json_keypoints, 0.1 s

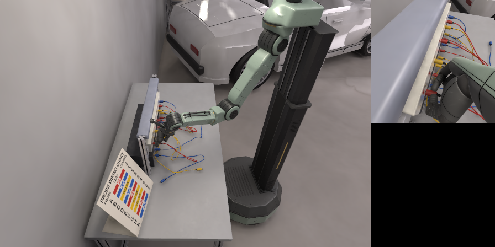R 704 142 969, 49 21 -85, -20 -92 -34, 0, tips 21 41 128, 25 67 132, 8 54 76, -14 52 68. Base. Camera 651 1068 1977, -9 -72 -68, -99 13 -1
{"arm": {"points": [645.5, 117.6, 1070.4, 706.4, 151.5, 972.2, 702.4, 133.1, 965.4], "thumb": [20.8, 41.2, 128.3], "index": [25.3, 66.7, 131.5], "middle": [8.4, 54.1, 75.8], "ring": [-13.6, 51.7, 67.6]}, "base": [0.0, 0.0, 0.000]}

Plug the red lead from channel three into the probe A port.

{"arm": {"points": [654.5, 117.2, 1070.2, 715.5, 151.3, 972.1, 711.5, 132.8, 965.3], "thumb": [25.2, 58.7, 119.5], "index": [28.1, 48.4, 119.4], "middle": [8.4, 54.1, 75.9], "ring": [-13.6, 51.7, 67.7]}, "base": [0.3, 0.0, 0.000]}
